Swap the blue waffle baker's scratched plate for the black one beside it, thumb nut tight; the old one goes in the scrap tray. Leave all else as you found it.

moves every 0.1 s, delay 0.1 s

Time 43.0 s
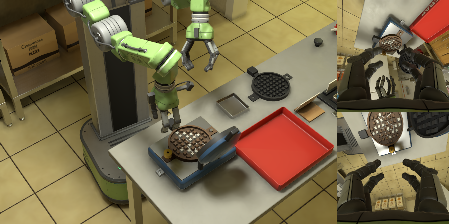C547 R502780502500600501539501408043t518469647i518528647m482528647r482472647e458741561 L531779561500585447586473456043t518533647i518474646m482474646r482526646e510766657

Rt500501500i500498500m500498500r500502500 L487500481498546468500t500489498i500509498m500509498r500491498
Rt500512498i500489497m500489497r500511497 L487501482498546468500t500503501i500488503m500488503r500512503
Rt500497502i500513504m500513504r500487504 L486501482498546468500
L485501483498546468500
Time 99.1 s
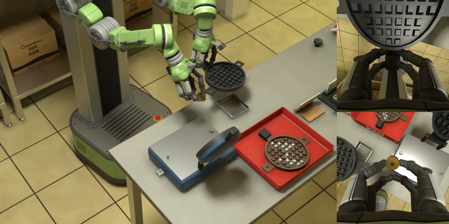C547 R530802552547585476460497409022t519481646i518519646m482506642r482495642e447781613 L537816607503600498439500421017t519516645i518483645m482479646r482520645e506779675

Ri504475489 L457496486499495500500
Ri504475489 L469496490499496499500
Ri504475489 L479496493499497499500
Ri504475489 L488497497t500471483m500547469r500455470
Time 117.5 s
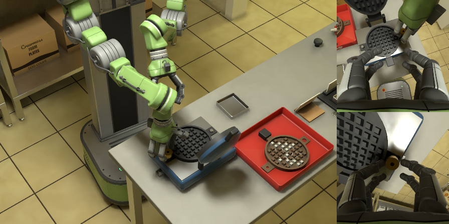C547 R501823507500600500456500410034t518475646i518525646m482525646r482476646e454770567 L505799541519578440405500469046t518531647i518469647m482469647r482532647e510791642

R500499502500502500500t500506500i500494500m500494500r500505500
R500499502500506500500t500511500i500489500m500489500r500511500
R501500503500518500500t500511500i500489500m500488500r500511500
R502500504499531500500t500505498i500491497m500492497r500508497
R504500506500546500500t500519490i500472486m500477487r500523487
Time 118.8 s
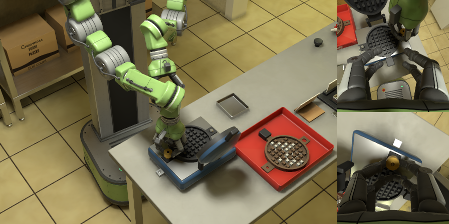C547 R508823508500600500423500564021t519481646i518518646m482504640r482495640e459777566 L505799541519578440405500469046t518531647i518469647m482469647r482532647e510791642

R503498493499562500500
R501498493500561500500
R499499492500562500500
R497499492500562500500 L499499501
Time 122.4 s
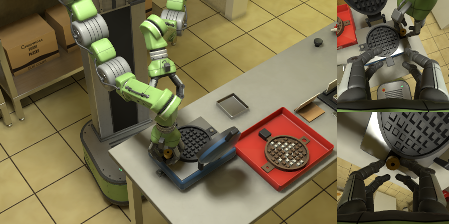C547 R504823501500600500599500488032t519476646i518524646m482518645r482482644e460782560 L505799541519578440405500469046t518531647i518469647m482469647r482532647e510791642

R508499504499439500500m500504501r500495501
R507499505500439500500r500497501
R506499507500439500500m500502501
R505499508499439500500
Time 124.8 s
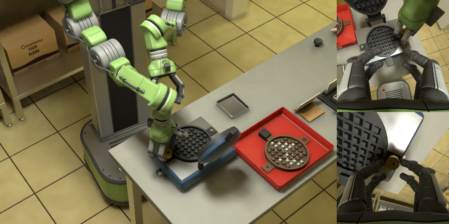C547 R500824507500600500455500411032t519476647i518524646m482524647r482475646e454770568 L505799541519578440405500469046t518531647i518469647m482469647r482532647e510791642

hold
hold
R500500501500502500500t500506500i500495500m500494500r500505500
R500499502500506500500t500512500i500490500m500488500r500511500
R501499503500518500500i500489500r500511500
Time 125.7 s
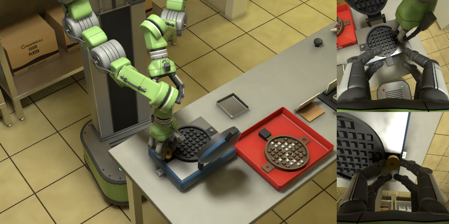C547 R502824509500600500417500444022t519481646i518519646m482505641r482494641e455773569 L505799541519578440405500469046t518531647i518469647m482469647r482532647e510791642

R509498503500561500500t500536480i500453469m500469479r500531479
R509498500499560500500t500536479i500453468
R508498499499561500500m500469478
R507498497500561500500
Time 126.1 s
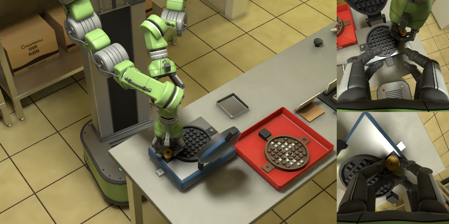C547 R506824509499600500403499526021t518482646i518519646m482504641r482495641e458776567 L505799541519578440405500469046t518531647i518469647m482469647r482532647e510791642

R506498495500561500500
R505498494499561500500
R503497493499561500500
R501497492500561500500
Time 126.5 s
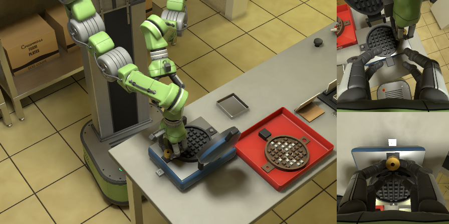C547 R509824507499600500457500590021t518482646i518519646m482504641r482495641e460777564 L506799541519578440405500469046t518531647i518469647m482469647r482532647e510791642

R499498492500561500500
R497498492500561500500
R495497493500561500500
R494497494500560500500
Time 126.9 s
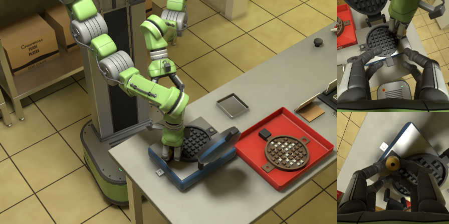C547 R509824503500600501540499592021t518482646i518519646m482504641r482495641e461779561 L505799541519578440405500469046t518531647i518469647m482469647r482532647e510791642

R492497495500560500500
R491497497500561500500
R490497499500561501500
R490497501500561501500
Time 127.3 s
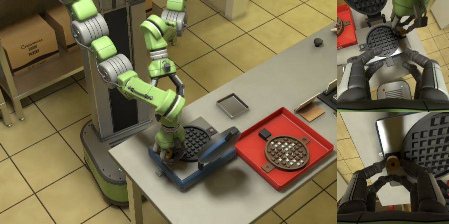C547 R506824500501600500595499530021t518482646i518519646m482504641r482495641e460781560 L505799541519578440405500469046t518531647i518469647m482469647r482532647e510791642

R490497503500561500500
R491497505500561500500
R492497506501561500500
R493497508501560499500
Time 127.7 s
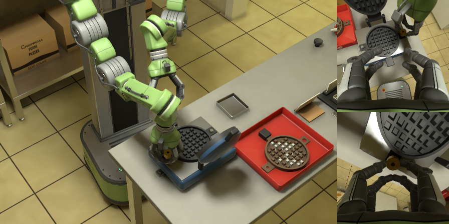C547 R502824501500600499590500456021t518482646i518519646m482504641r482495641e458783561 L505799541519578440405500469046t518531647i518469647m482469647r482532647e510791642

R494497509500561499500
R496497510500561500500
R498497510500559500500
R500497509500549500500t500535480i499452467r500531477
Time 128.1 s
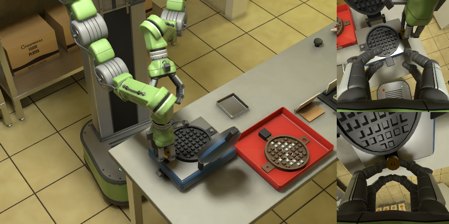C547 R500824504500600499516499401021t518482646i518519646m482504641r482495641e456787564 L505799541519578440405500469046t518531647i518469647m482469647r482532647e510791642

R501497507500538500500
R500497504501521499500
R500497502500508499500
hold
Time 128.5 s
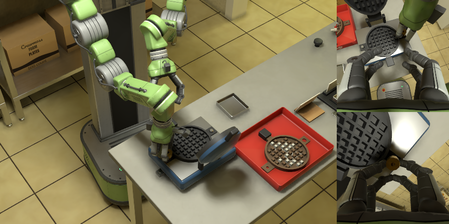C547 R500824506500600500471500404021t518482646i518519646m482504641r482495641e456788564 L505799541519578440405500469046t518531647i518469647m482469647r482532647e510791642

Ri499452468
Ri499452468
Rt501535480i499452468
R499496501i499452467
R499495500i498452467
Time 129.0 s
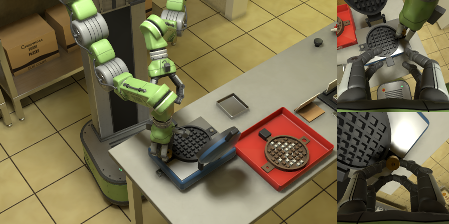C547 R500824506500600500470500404021t518482646i518519646m482504641r482495641e456788564 L505799541519578440405500469046t518531647i518469647m482469647r482532647e510791642

R500495500i498452467
Ri498452468
Ri498453467
Ri498452467
R499499501500500500500i498452467
Ri498452467
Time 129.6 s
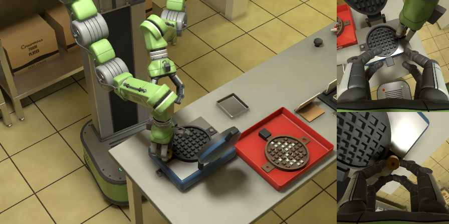C547 R500824506500600500471500404021t519482646i518519646m482504641r482495641e456788564 L505799541519578440405500469046t518531647i518469647m482469647r482532647e510791642

Ri498452468
Ri498452467
R499498501t500528486i499461478m500475484r500525484
R499496501500498499500t500510497i499485495m500491496r500509496
R500495500500494499500t500499500i500500501m500501500r500499500
R500495498500483499500t500499500i500501500m500502500r500498500
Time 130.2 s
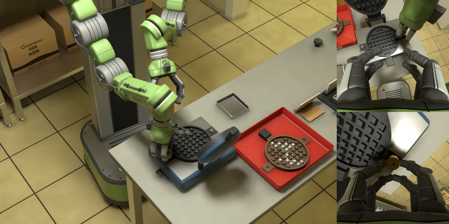C547 R500824506500600500473500404023t519481647i518520647m482505641r482494642e456788564 L505799541519578440405500469046t518531647i518469647m482469647r482532647e510791642

R499496496500470500500t500499499i500501499m500503499r500497499
R500498494500455500500t500499499i500501499r500498500
R501500492500445500500t500497499i500503499m500507501r500493501
R503500492500440500500t500496500i500504500m500513504r500489504
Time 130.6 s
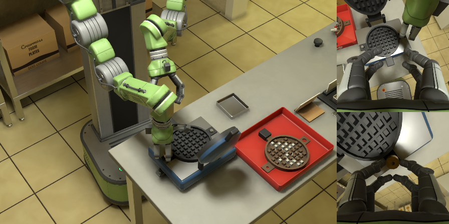C547 R500823504500600500521500402028t519478646i518522646m482508641r482491641e457785562 L505799541519578440405500469046t518531647i518469647m482469647r482532647e510791642

R504499493500439500500t499497500i500502500m500514504r500488504
R506499495500439500500t499500501m500511504r500490504
R508499497500440500500
R509499499500439500500
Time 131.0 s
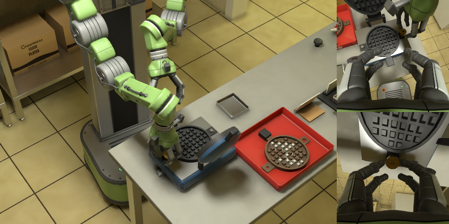C547 R502823501500600501588500452033t518475646i518525646m482522645r482478646e459782560 L505799541519578440405500469046t518531647i518469647m482469647r482532647e510791642

R509499500500439499500m500502501
R509499502500440499500r500499500
R508499504499440500500r500499500
R507499506499440500500
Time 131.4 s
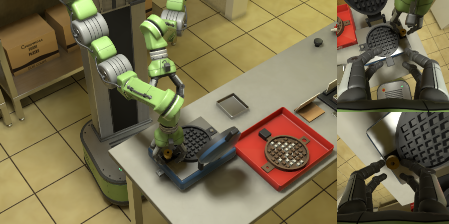C547 R506823501500600501594500535033t518476647i518524646m482524647r482477646e461779560 L505799541519578440405500469046t518531647i518469647m482469647r482532647e510791642

R506499507500439500500r500499500
R505499508500439500500
R503499510500439500500
R501499510500440500500
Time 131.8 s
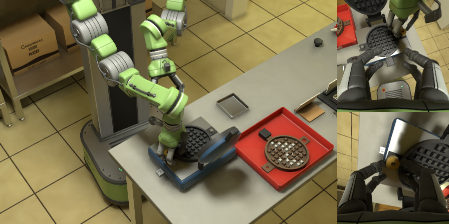C547 R509823503500600500534500594033t518476647i518524646m482524647r482476646e461778562 L505799541519578440405500469046t518531647i518469647m482469647r482532647e510791642

R499499510500440500500
R497499510500439499500
R496499509500439499500
R494500508500439500500
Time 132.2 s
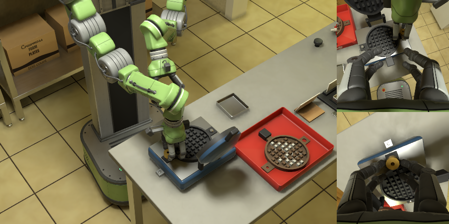C547 R509823507500600500461500592033t518476647i518524646m482524647r482475647e460777564 L505799541519578440405500469046t518531647i518469647m482469647r482532647e510791642

R492500507500439500500
R491500505500439500500
R491499503500439500500
R491499501500440500500
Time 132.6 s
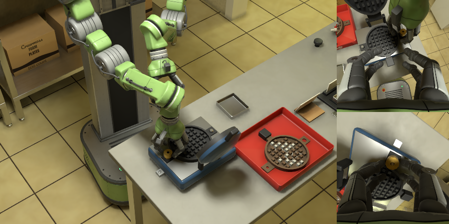C547 R505823509500600500402500520033t518476647i518524646m482524647r482475647e456775567 L505799541519578440405500469046t518531647i518469647m482469647r482532647e510791642

R490499499500440500500
R491499497499439500500
R492499496500440500500
R494499496500450500500
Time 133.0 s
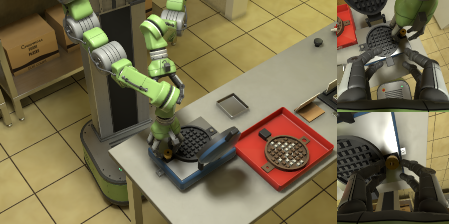C547 R502823508500600500421500439033t518476647i518524646m482524647r482475647e454771568 L505799541519578440405500469046t518531647i518469647m482469647r482532647e510791642

R496499496500462500500
R498500498500478500500
hold
hold
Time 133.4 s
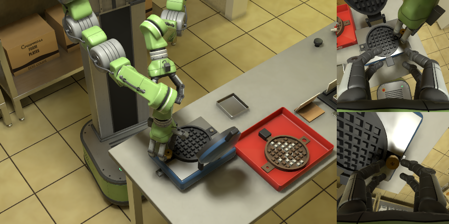C547 R501823507500600500457500410033t518476647i518524646m482524647r482475647e454770567 L505799541519578440405500469046t518531647i518469647m482469647r482532647e510791642

hold
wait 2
R500501502
hold
hold
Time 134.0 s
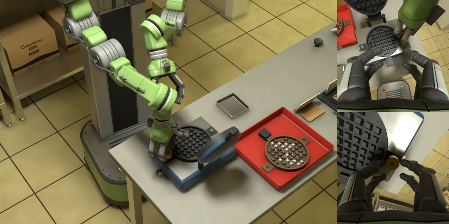C547 R501823507500600500456500410033t518476647i518524646m482524647r482475647e454770568 L505799541519578440405500469046t518531647i518469647m482469647r482532647e510791642

hold
R500499501500502500500t500505500i500496500m500495500r500504500
R500499501500506500500t500511500i500491500m500490500r500510500
R501499503500518500500t500511500i500489500m500488500r500512500
R502499505500531500500t500501500i500497501m500494500r500505500
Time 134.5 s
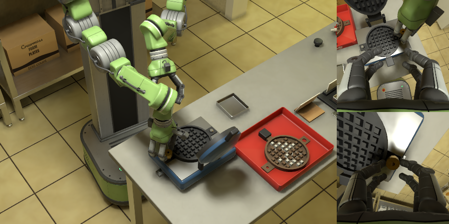C547 R501823507500600501451500413024t518481648i518521647m482519647r482481647e454770568 L505799541519578440405500469046t518531647i518469647m482469647r482532647e510791642

R504500505500545500500i500501500m500496500r500505500
R506501505500555500500t500517493i500479492m500483492r500516493
R508500504500560500500t500530485i500463480m500468480r500532481
R509499503500561500500t501539477i500452467m500459468r500541469
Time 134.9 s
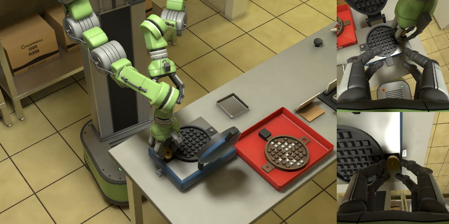C547 R503824509500600501408500461023t518481647i518520647m482506644r482493644e455774568 L505799541519578440405500469046t518531647i518469647m482469647r482532647e510791642

R509499501500561500500t501537478i500453469m500467475r500533475
R508498499499561500500t501536479m500468477r500532476
R507498496499561500500t500536479i500452468m500468476r500533476
R506498495500562500500t500537478i500452467m500467475r500534475
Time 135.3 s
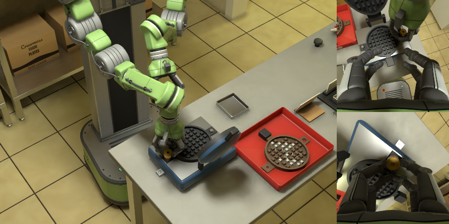C547 R507824509500600500410500544021t519483647i518519647m482504642r482495642e458776566 L506799541519578440405500469046t518531647i518469647m482469647r482532647e510791642

R505498493500562500500
R503498493500561500500
R501498492499561500500
R499498492499561500500
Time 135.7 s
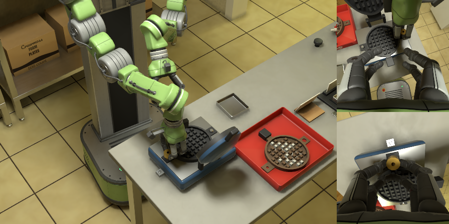C547 R509824506500600500466500594021t519483647i518519647m482504642r482495642e460777564 L505799541519578440405500469046t518531647i518469647m482469647r482532647e510791642

R497498492500561500500
R495498493500561499500
R494498494500562500500
R493498495500562500500
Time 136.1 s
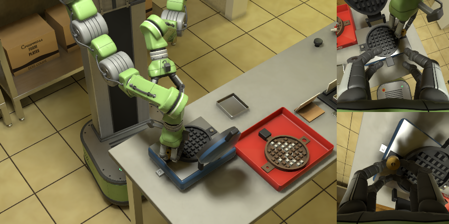C547 R508824502501600500558500582021t519483647i518520647m482504642r482495642e461779561 L505799541519578440405500469046t518531647i518469647m482469647r482532647e510791642

R491498497500561500500
R491498499500561500500
R491498501500561500500t500536479m500467476r500533475
R491498502500561500500
